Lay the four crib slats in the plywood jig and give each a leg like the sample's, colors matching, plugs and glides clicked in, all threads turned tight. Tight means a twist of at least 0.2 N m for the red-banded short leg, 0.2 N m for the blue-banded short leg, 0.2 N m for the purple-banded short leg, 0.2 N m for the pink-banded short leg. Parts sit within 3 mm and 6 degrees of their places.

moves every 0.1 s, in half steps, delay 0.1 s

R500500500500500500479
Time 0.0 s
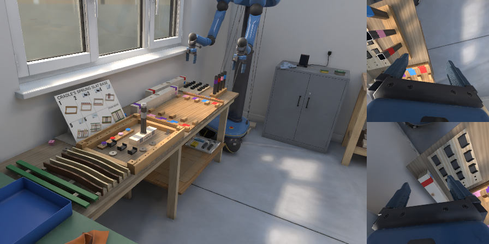C524 R526641920500600500561500421094e574597983 L621632823500600500561500421094e649598893

R511494503500492503500 L507490501493494502500
R528484505500480506500 L517474505485482505500
R540474513502468510500 L531456511475470509500
R541468523503456514500 L541438515468462513500
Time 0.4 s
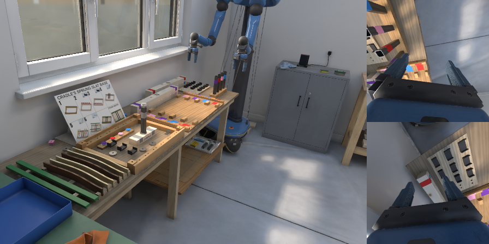C524 R530639921497600500569502427073e576598984 L623628823498600492568495427094e651599896

R537470525503456514500 L550424520465458516500
R524478518503468511500 L553414523466456520500
R512488511503482506500 L550412523465456525500
L547418520465458527500
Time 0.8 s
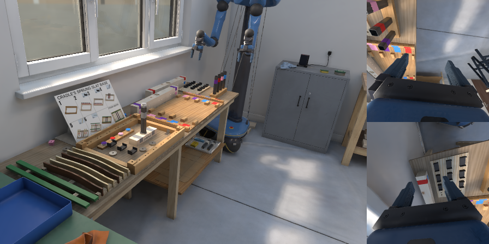C524 R537633926487599500585511449073e583602990 L634611828491593464589491455094e657604908

L540438516471466525500
L528460511479476519500
L517478505487486510500
hold
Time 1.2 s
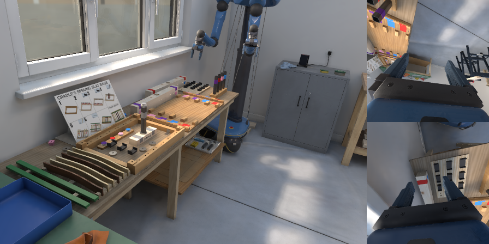C524 R537633926487599500586511451073e583602990 L641599831487583445597499476094e662606919

hold
hold
hold
B500501500
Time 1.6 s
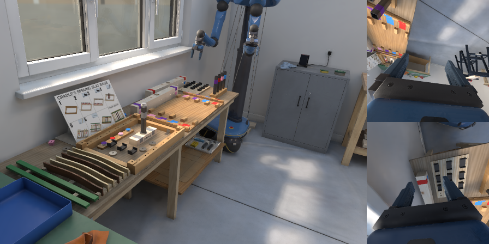C524 R537633926487599500586511450073e583602990 L642598831488581443598500478094e662606920

B500505499
B499511498
B499516497
B498521496
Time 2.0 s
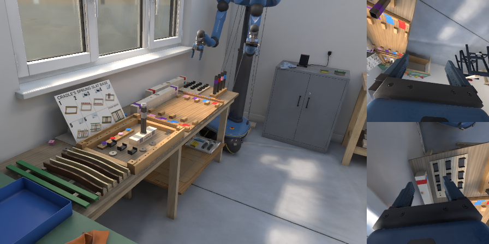C524 R538633924488599500586511450073e585602989 L643598829488581443598499478094e663606918

B498526495
B498530494
B498534493
B498538492
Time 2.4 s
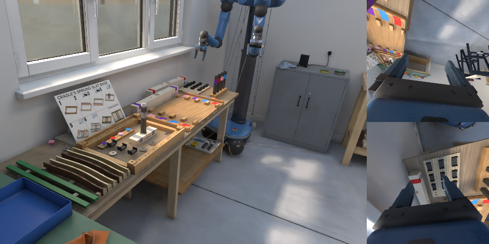C524 R546633917487599500585511449073e592602981 L649598820487581443597500476094e670606910

B498541492
B497544491
B497547491
B497550490
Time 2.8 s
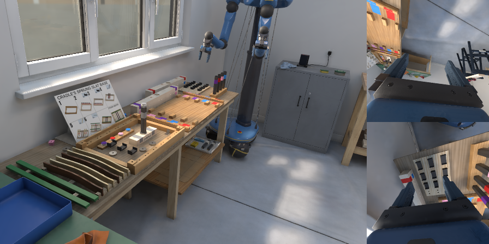C524 R555633907487599501584511447073e604602969 L655598808485581444597500474094e679606896

B497552490
B496553489
B496554489
B497555489
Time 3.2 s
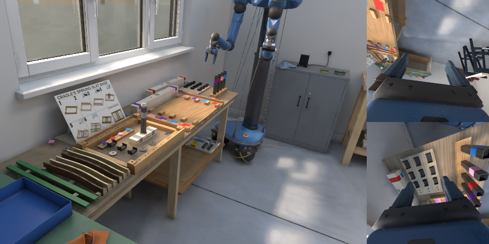C524 R567633892487599501582511444073e618602953 L665598790483581444596500471094e692606877

B497555490
B497554490
B496553489
B497552489
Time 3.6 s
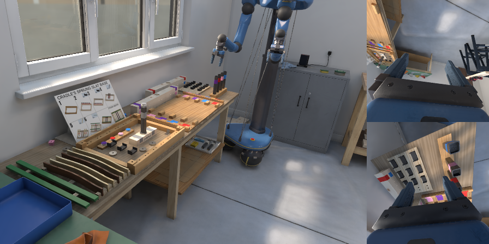C524 R582633874487599502580511441073e633602935 L676598768481581445595500468094e704606857

B497550490
B497547491
B497544491
B497541492
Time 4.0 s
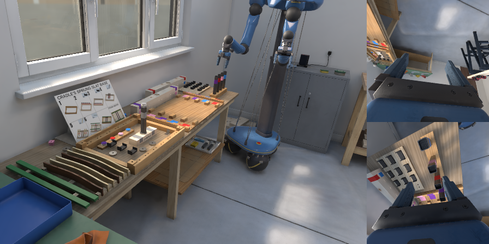C524 R593633859487599502578511439073e646602919 L683598751480581446594500465094e714606838

B498538493
B498534493
B498530494
B498526495
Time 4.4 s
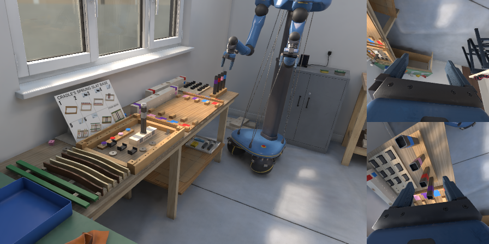C524 R601633848487599503577511437073e656602906 L689598737478581446593500463094e722606824

B499521496
B499515497
B499510498
B499505499
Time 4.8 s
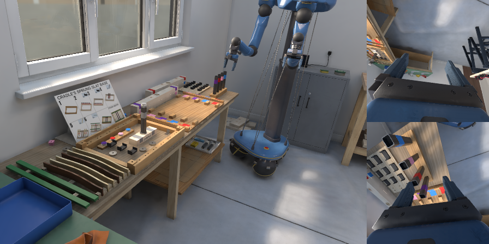C524 R605633842487599503576511436073e661602898 L692599730478582447592500462094e726606815

B501502499
B503503499
B506506498
B510509498
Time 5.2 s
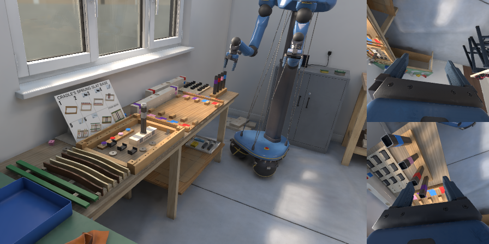C524 R605633842487599502576511436073e662602897 L691598730478581446592500461094e726606814

B514511497
B517514496
B520517495
B523519494
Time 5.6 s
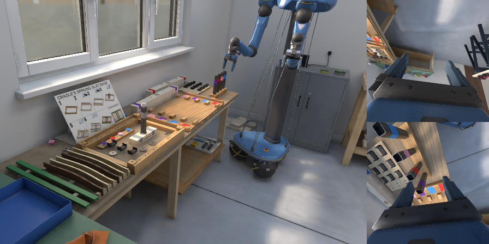C524 R601633835488599503575511435073e659602891 L686598722477581447592500460094e723606807

B525521493
B527523493
B530525493
B532527492
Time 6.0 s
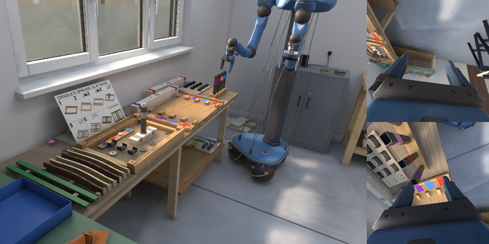C524 R594633824488599503574511433073e653602879 L677598709476581447591500458094e716606794

B534528491
B535529491
B537531491
B538532490
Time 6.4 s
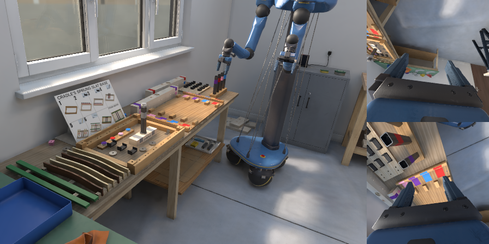C524 R586633811488599503572511432073e646602863 L666598694475581448590500456094e706606776

B539532490
B539532490
B539532490
B539532490
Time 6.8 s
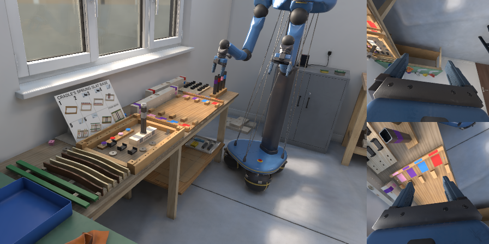C524 R575633794488599504570511429073e636602844 L651598675473581449589500453094e694606756

B539532490
B538532490
B536530491
B535529491
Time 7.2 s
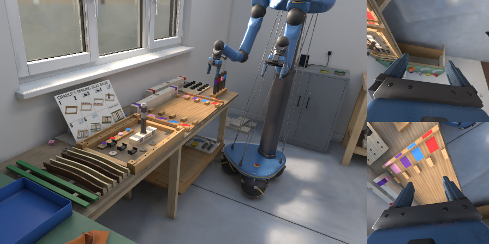C524 R561633777488599504567511427073e626602826 L634598655471581450587500450094e681606736

B534528491
B532527492
B529525493
B527523493
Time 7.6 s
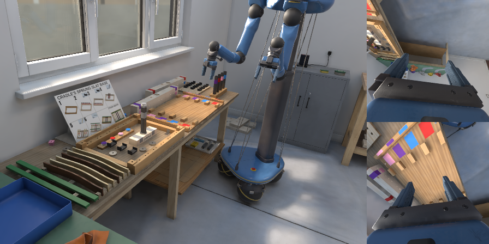C524 R551633763488599504566511425073e617602811 L620598640470581450586500448094e669606720

B525520494
B522518494
B519516495
B516513496
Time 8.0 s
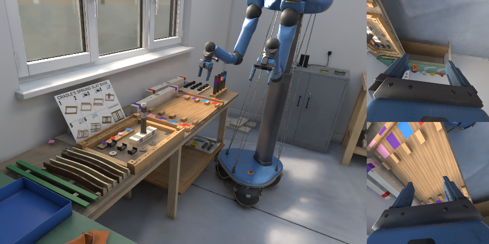C524 R544633754488599505564511424073e610602800 L611598630469582451585500447094e660606707

B513510497
B509508498
B505505498
B502502499
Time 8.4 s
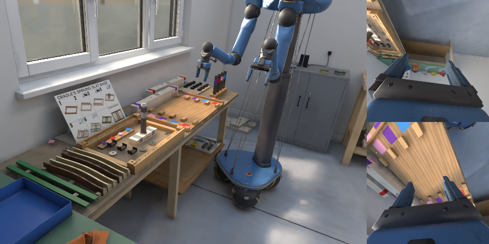C524 R539634749488599505563511424073e606602794 L605598624469582451584500446094e655606701

hold
hold
hold
hold
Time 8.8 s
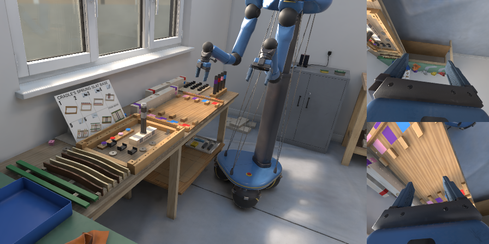C524 R540633749488599505563511423073e605602793 L605598624469581451584500446094e655606700

hold
R501502498 L501502498
R500508500e500508500 L500508500e500508500
R501518503e500520500 L501518503e500520500
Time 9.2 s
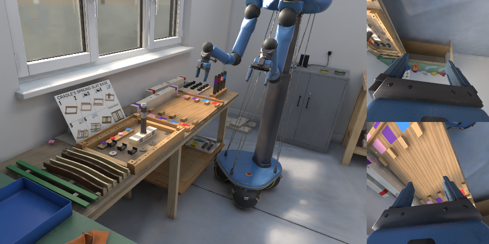C524 R540634749488599505563511423073e605602794 L605599624469581451584500446094e655606700

R499530502e500532500 L501530503e498532499
R500540500e500540500 L500540500e500540500
R500548500e502542501 L498548499e503542503
R501550498e502542501 L500550500e504542506
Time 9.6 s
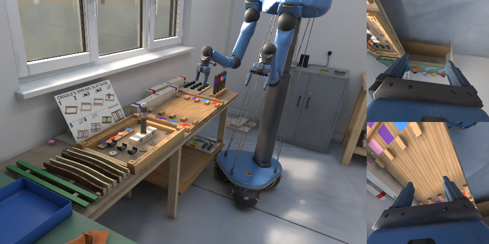C524 R540642749488599505563511423073e606608794 L605606624469581451584500446094e655613701

R500546500e502542501 L500548500e504542506
R500542500e500540500 L502542501e502540501
R500536500e500540500 L502536501e499540497
R500536500e500540500 L500536500e499540497
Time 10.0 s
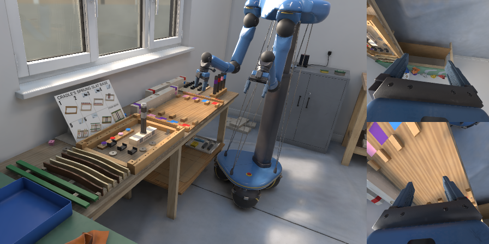C524 R540652749488599505563511423073e606617794 L605617624469581451584500446094e656622702

R500540500e500540500 L500540500e500540500
R500538500e500540500 L500538500e499540497
R502538501e500540500 L500538500e499540497
R500538500e500540500 L500538500e498540499
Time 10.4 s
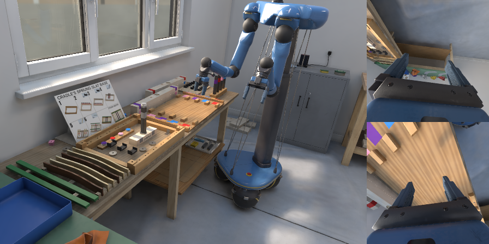C524 R540660749488599505563511423073e606626794 L605625624469581451584500446094e656631702

R500540500e500540500 L500538500e500540500
R500540500e500540500 L500540500e500540500
R500540500e500540500 L500540500e500540500
R500540500e500540500 L500540500e500540500
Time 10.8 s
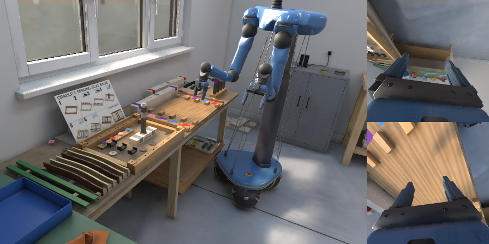C524 R540670749488599505563511423073e606635794 L605635624469581451584500446094e656640702

R500536500e500540500 L500536500e498540499
R502534501e500540500 L502536501e499540497
R500530500e498540499 L502530501e496540494
R500520500e496530498 L500520500e495530491
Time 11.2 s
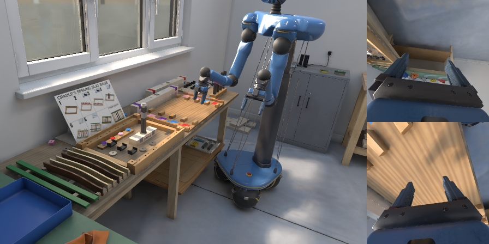C524 R540678749488599505563511423073e606644794 L605643624469581451584500446094e655649701

R500508500
hold
hold
hold
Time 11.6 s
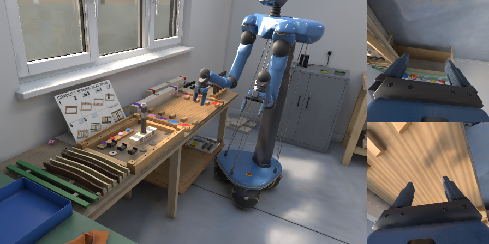C524 R540680749488599505563511423073e605648793 L605645624469581451584500446094e655653700

hold
R485498520500498500500
R467496545502496501500
R449492572502492501500
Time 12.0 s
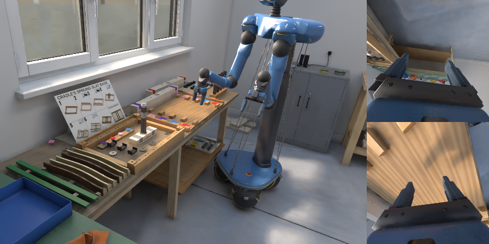C524 R538680751488599505564511424073e605648794 L605645624469581451584500446094e655653700

R434488591503490499500
R428484600503490499500
R429484602504490500500
R428482604504488500500
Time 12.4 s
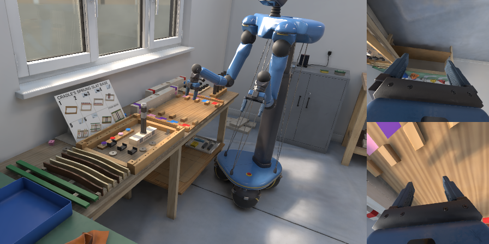C524 R523677772488599505570512429073e599647798 L605645624469581451584500446094e655653700

R431480603505488498500
R431478603505490498500
R432476606505490498500
R436478607504490500500
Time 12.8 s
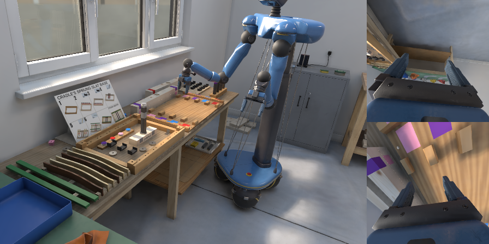C524 R507672795489599507576513436073e589643804 L605645624469581451584500446094e655653700

R438482608503490499500
R441486610503488499500
R445488611504488502500
R448492615503490503500
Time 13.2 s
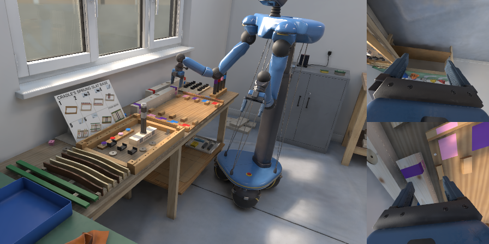C524 R494669820490599508581513443073e577637812 L605645624469581451584500446094e655653700

R451494616503490503500
R453496613502490505500
R457498603500492504500
R465496581501494503500
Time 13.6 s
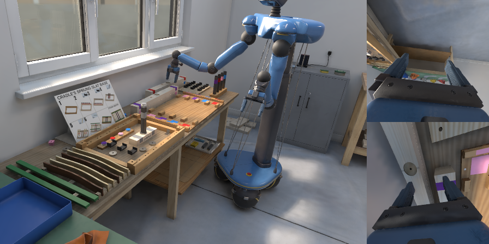C524 R483668845487599509585516449073e568629823 L605645624469581451584500446094e655653700

R472496553501496503500
R484508528
R493518510
R499512502
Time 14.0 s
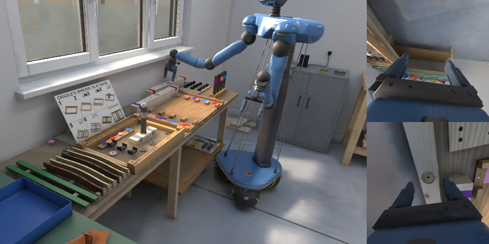C524 R478668855486599508586516452073e563622830 L605645624469581451584500446094e655653700

R500504500
hold
hold
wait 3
R498514499500498500500
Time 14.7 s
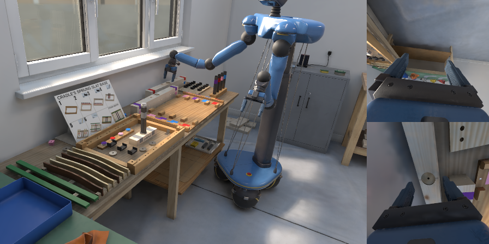C524 R478670855485599508586517452073e563623830 L605645624469581451584500446094e655653700

R497530501
R497538503
R497540503
R497536501
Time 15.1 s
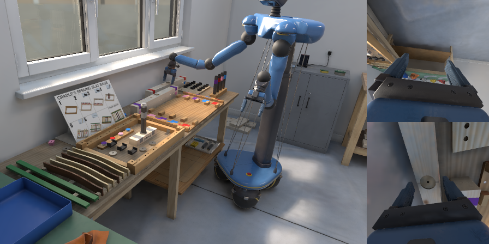C524 R477677856486599508586517452073e563622830 L605645624469581451584500446094e655653700

R497530501
R497516501
R500504500
hold
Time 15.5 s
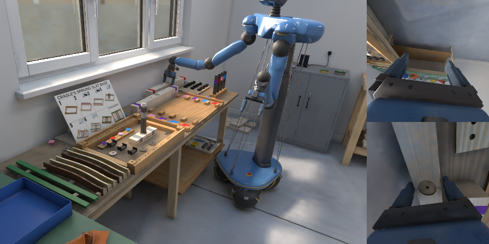C524 R477682856485599508586517452073e563622830 L605645624469581451584500446094e655653700

R502500501500500500460
R500500500500500500460
R500500500500500500460
R500498500500500500460
R500498500500500500490
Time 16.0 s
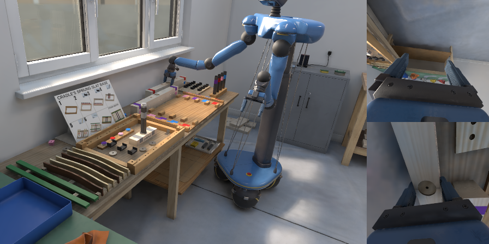C524 R477682856486599508586517452061e563622830 L605645624469581451584500446094e655653700

R500498500500500500490
R500498500500500500490
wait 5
R500488500
R502474496
R504454480
R513442460
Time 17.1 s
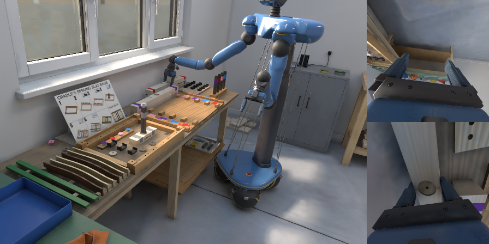C524 R477679855486599508586516452061e563622830 L605645624469581451584500446094e655653700

R521438437498502499500
R526446420
R532464411498500499500
R537480409
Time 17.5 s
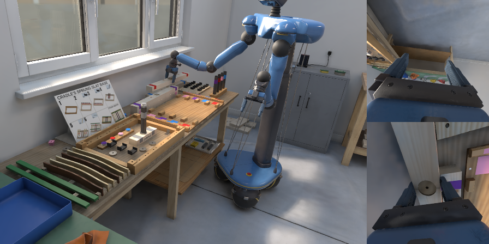C524 R482668841486599508586516451061e566627824 L605645624469581451584500446094e655653700

R542492409497500497500
R544498410
R544502410
R546504409499498497500
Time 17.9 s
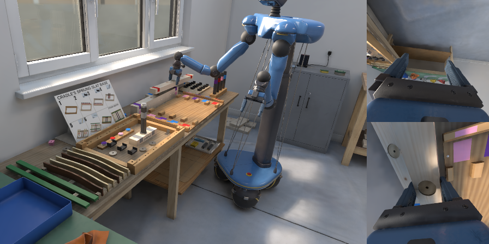C524 R491667821488599507586514450061e573634815 L605645624469581451584500446094e655653700

R545506411
R545508411499498497500
R545512411
R545512413498496499500
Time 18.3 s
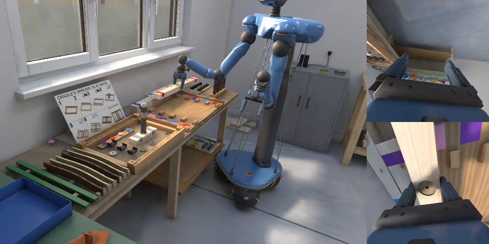C524 R499669804489599506586512450061e580639807 L605645624469581451584500446094e655653700

R545512413498496499500
R545512413498496499500
R545512413498496499500
R547510413
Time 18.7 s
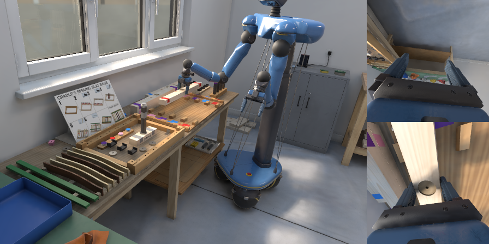C524 R510673782490599505587511452061e587642801 L605645624469581451584500446094e655653700

R547508413498496499500
R547506413499496497500
R548504414
R548502414498496499500
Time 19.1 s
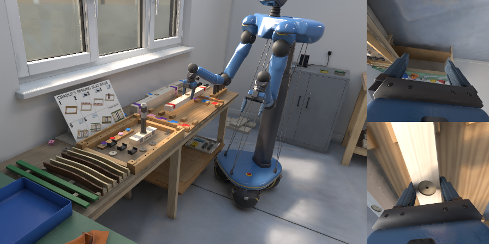C524 R521676762491600504588510453061e593644795 L605645624469581451584500446094e655653700

R550500415
R553498418498498499500
R559496421497500497500
R563494425498500495500
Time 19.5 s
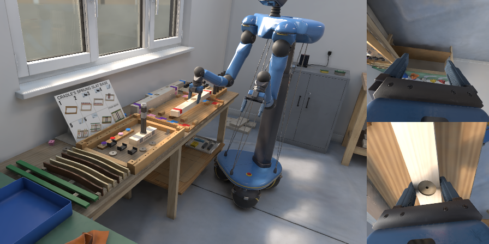C524 R532677744492600503588509454061e597644789 L605645624469581451584500446094e655653700

R563496436498500495500
R557498449498502495500
R540506469
R521512487499500497500
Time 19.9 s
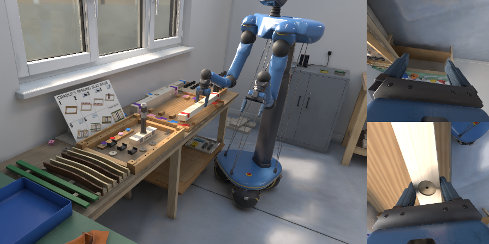C524 R545677731495600502588505452061e601644784 L605645624469581451584500446094e655653700

R507508499
hold
hold
R502496501
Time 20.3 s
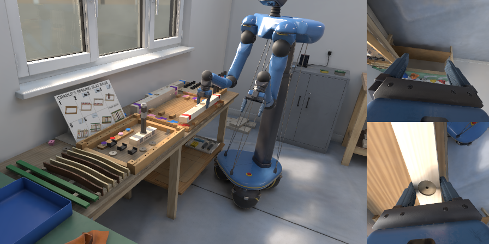C524 R546680730496600502588504453061e602644784 L605645624469581451584500446094e655653700

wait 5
R500494500
hold
R502494501
hold
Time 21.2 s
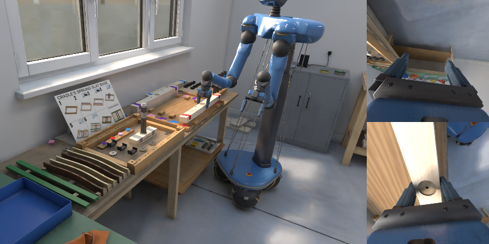C524 R547679730496600502588504453061e602644784 L605645624469581451584500446094e655653700

hold
R500492500505500509500
R500490500509500515500
R500496500507498514500
R500502500505498509500
